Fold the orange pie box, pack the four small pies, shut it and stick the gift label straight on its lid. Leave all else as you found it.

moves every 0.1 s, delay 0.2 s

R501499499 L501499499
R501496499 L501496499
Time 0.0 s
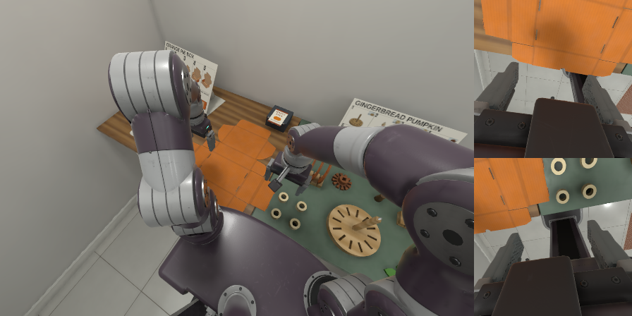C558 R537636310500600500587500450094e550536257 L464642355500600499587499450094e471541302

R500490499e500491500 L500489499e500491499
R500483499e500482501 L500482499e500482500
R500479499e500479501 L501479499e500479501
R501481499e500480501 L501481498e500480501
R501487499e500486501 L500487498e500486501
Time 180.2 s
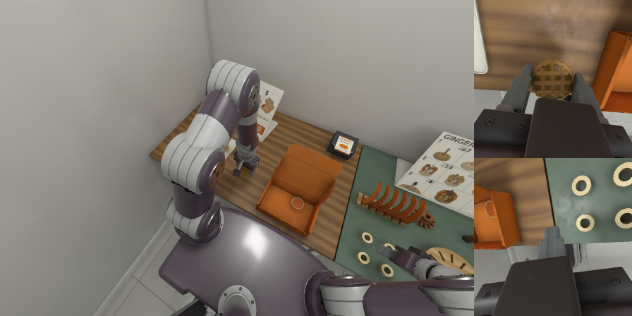C558 R622671265493588546583531454000e610553237 L510681344502600505581501442057e497557325

Re498500500 L541505447505495495500e529506453
L552505459509498494500
L558507479508500494500
L559511500506501496500
L550522522503500497500
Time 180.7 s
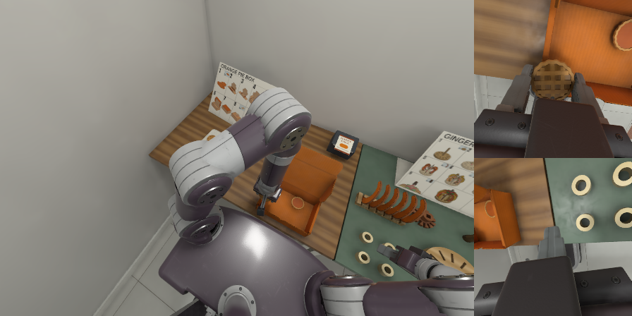C558 R622670266493588547583531454000e609552238 L532685317509598517586501449057e517559305

L537532534
L520530526
L506523509
L501519500
L500518499
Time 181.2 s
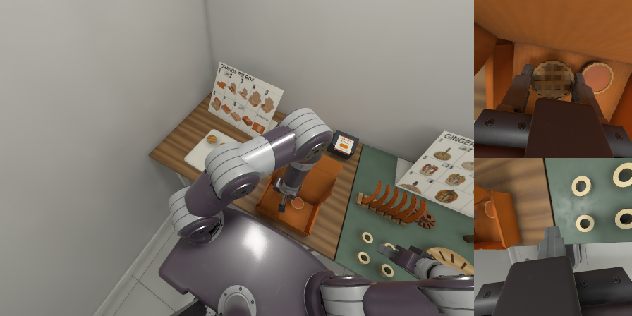C558 R621670265493588546583531454000e608552237 L552699327512597521586500450057e532573308

L499517499
L499512500
L499506500
hold
hold
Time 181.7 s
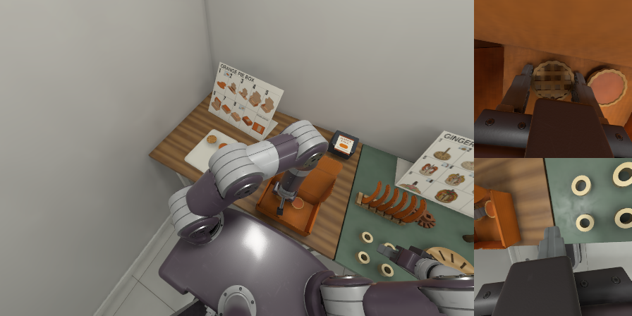C558 R622670266493588546583531454000e609552238 L552708327512597521586500449057e535583310

hold
hold
hold
L498499501
hold
hold
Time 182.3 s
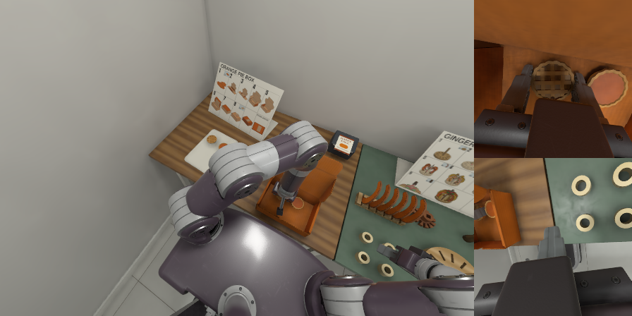C558 R622670266493588547583531454000e609552238 L552708327512597521586500449057e535583310

hold
L499500500500500500513
hold
hold
hold
hold
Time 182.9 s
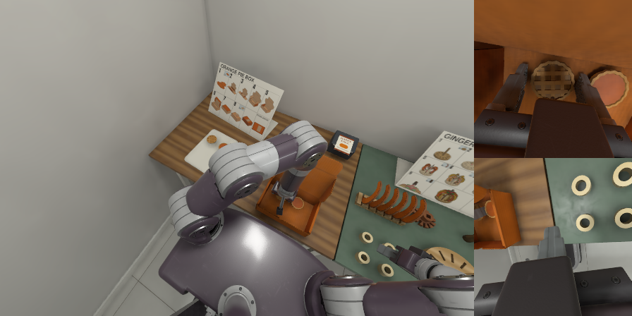C558 R622670266493588547583531454000e609552238 L552708327512597521586500449070e535584310

hold
L498495500
L498489500
L499482499
L499476500
L496473495500501500500
L491472487
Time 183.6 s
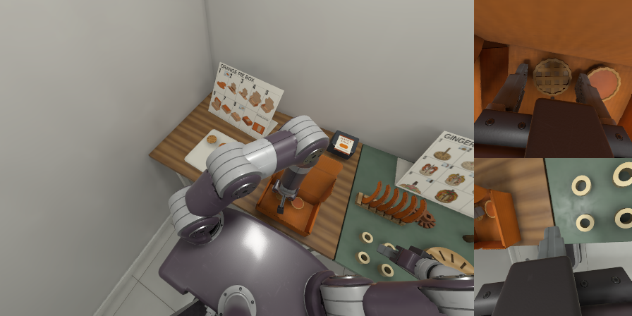C558 R622670266493588547583531454000e609552238 L552702327513597521586500449070e534579310

L479472477
L465471468
L453476477497500501500
L443484499492500503500
L442490523489501505500
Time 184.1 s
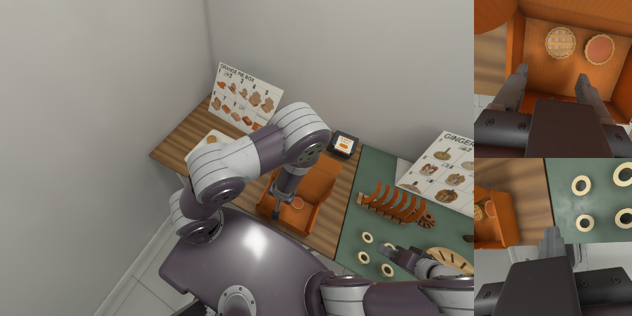C558 R621670266493588547583531454000e609552238 L541687317513597521586499448070e525564302

L447492540490502506500
Re500500499 L457494550494503507500e474494544
Re499500500 L465496557497506506500e488496552
L467501557499506505500e486502548
L464502554500504504500
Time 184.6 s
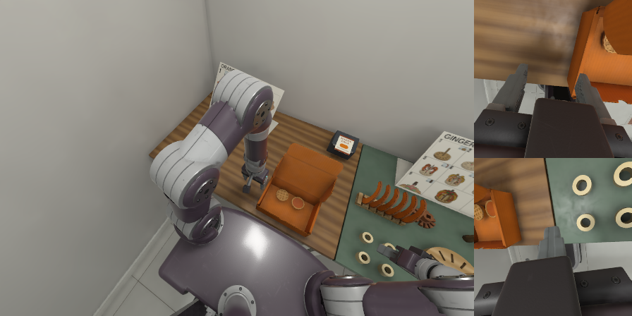C558 R622670266493588547583531454000e610552238 L516680335506600505583498445070e502556314

L463499545501498502500
L465498532503490500500
L467499522504485500500
L466499518504483500500
L465499517504483500500
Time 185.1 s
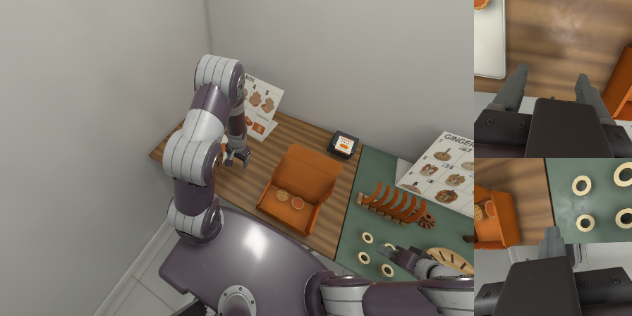C558 R622670265493588547583531454000e609552237 L499680358503600505586500449070e491558331

L464500517504483500500
L464500517504483499500
L463500517504483499500
L464500516504483500500
L466501516504483500500
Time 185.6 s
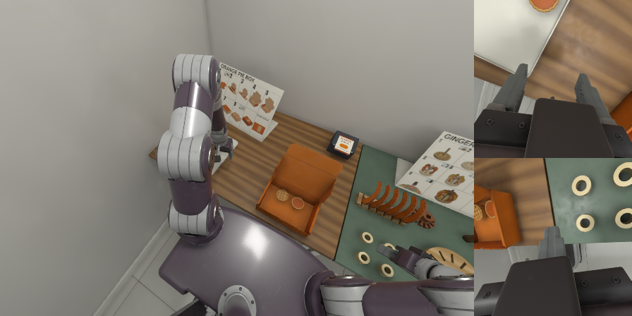C558 R622670265493588547583531454000e609552237 L480680367502599513598501478070e478558334

L473502519504485499506
L481505523504487499500
L497512531504494500500
L518519543504504500500
L529521544504510500500
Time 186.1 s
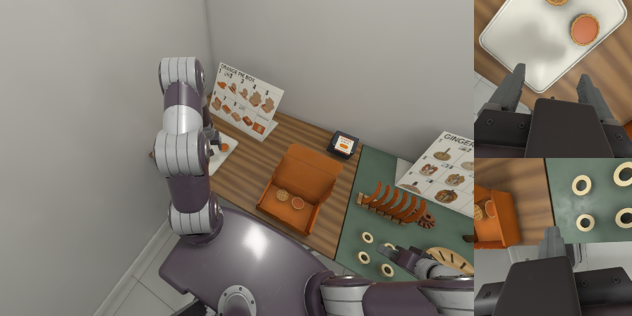C558 R622670266493588547583531454000e610552238 L468682379499598519600499506076e470562338

L527517534503509501500
L519510522503506500500
L509503508
hold
hold
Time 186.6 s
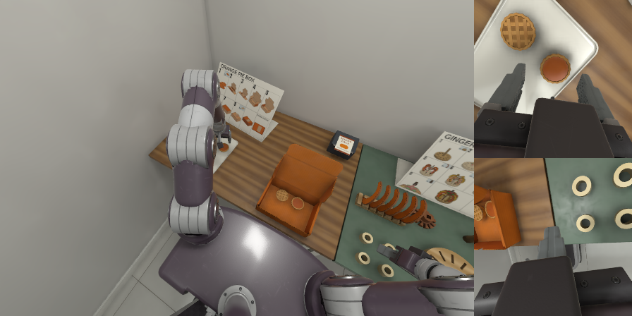C558 R622670265493588546583531454000e609552237 L479691396502597524600500493076e476575347

hold
hold
hold
hold
L500500499
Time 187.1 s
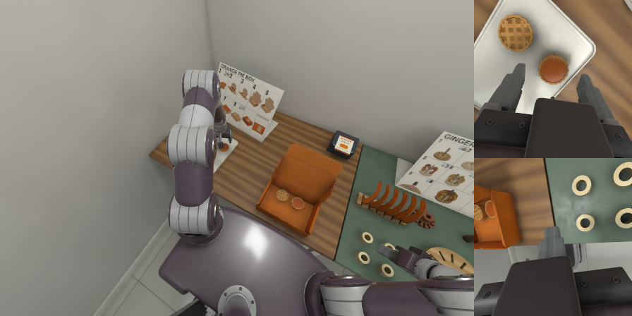C558 R622670265493588546583531454000e609552237 L479691397502597524600500493076e476575348

hold
hold
hold
L501507499
L502517498500501500497
L503526498
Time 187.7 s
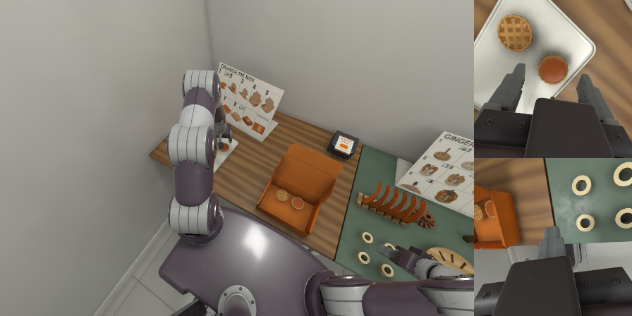C558 R622670265493588546583531454000e609552237 L480692397502597524600500493076e477575348

L503531499
L502528499
L500521498
L499511498
hold
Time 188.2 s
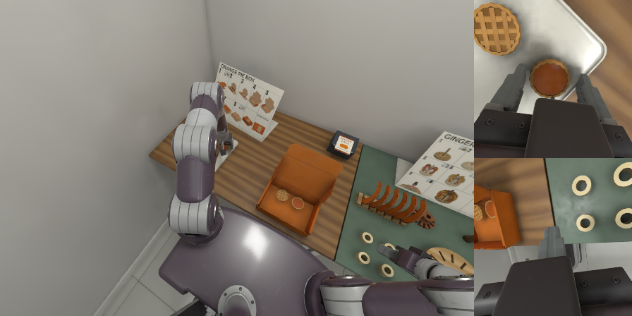C558 R622670265493588546583531454000e609552237 L481706396502597524600500492073e478586352

hold
L499501499500501501497
hold
L499501499500500500500
L499501499500499500497
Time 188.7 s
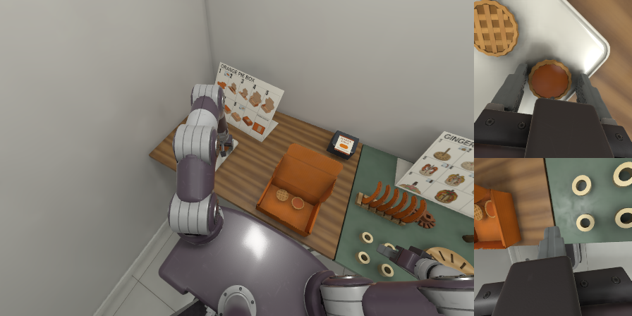C558 R622670266493588546583531454000e609552237 L481708396502597524600500491069e478589353

hold
L498501499500500500497
hold
L498501499500500500497
hold
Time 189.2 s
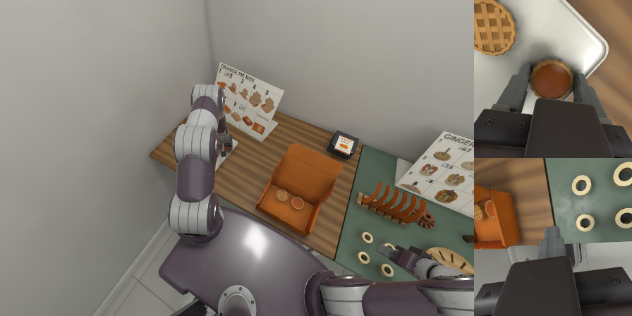C558 R622670266493588546583531454000e609552238 L482708396502597524600500492063e478589353

L498501499500500500497
hold
L498501499500500501497
hold
L498501499500500500500
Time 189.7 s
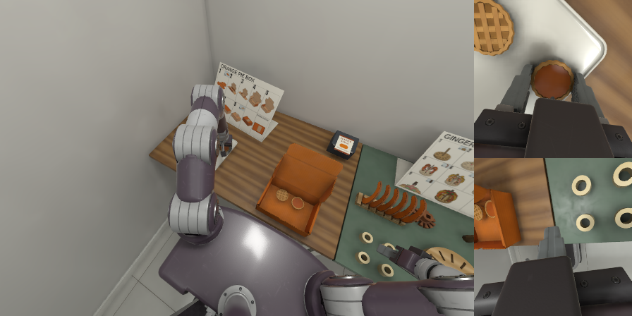C558 R622670266493588546583531454000e609552238 L482708397502597524600500492057e478589353

hold
hold
L498500499
L498494499
L498488499
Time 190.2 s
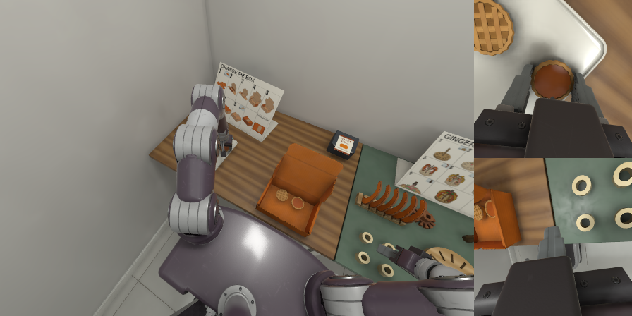C558 R622670266493588546583531454000e609552237 L482708397502597524600500492057e478589353

L498480499
L499475499
L499478499
L499484499
L499491500
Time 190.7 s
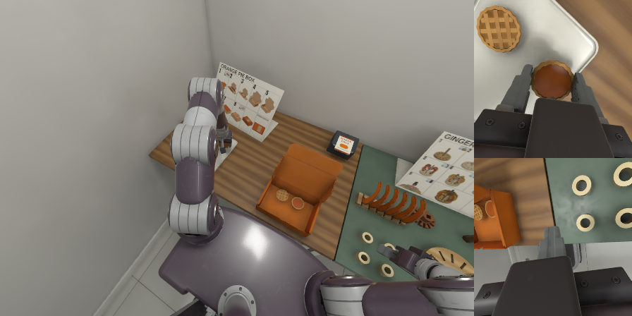C558 R622670265493588546583531454000e609552237 L481699396502597524600500492057e478582351

hold
hold
L508489490499503500500
L518476478498506500500
L528467466497508501500
